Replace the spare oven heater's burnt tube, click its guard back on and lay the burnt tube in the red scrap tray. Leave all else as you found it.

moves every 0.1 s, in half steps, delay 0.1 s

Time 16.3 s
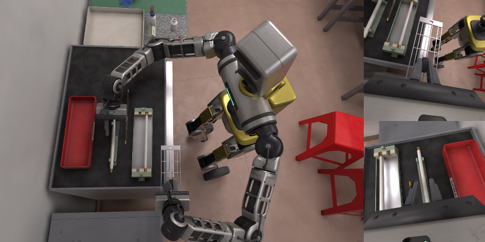C569 R453752326495576436401490497026e494733418 L513736280498577564600500503013e579725238

R500536480
R501522488
R501512494
hold
hold
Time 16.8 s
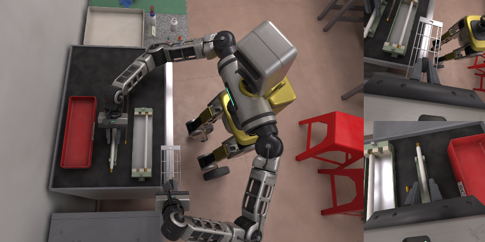C569 R454759322494576436401490497026e495735416 L513736280498577564600500503013e579725238

R500498500500500500483
hold
hold
R500500500500500500497
hold
R500500500500500502497
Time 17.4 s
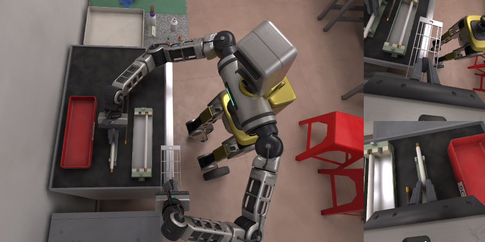C569 R454759322494576436401490497011e495735416 L513736280498577564600500503013e579725238

R500500500500500502497
R500500500500500500497
R500500500500500500497
R500500500500500500497
R500500500500500500497
R500498500500500500497
R500488500500500500497
R500474500500500500497
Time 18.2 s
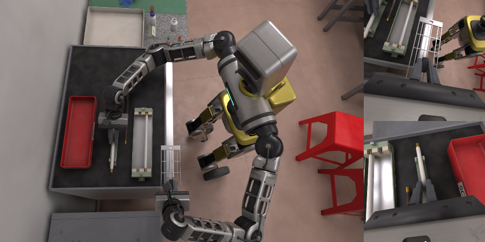C569 R454759322494576435401489497011e495735416 L513736280498577564600500503013e579725238

R502454500500500500497
R512440501500500498497
R542448501501500494497
R572470501501500492497
R590490503499500490497
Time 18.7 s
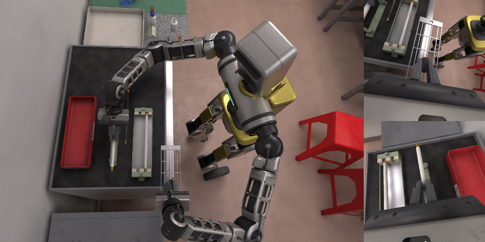C569 R460747322496576436400492497011e494730418 L513736280498577564600500503013e579725238

R594504503499500488500
R576522503501500490497
R552538500501498494497
R524538499498498496497
R508528501500500498497
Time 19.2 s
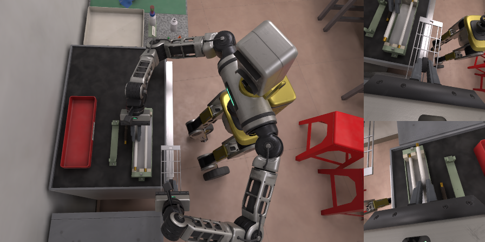C569 R479751322501577436400499497011e496735423 L513736280498577564600500503013e579725238

R502514500500500500497
R500504500500500500497
R498500500500500500497
R500500500500500500497
R500500500500500500497
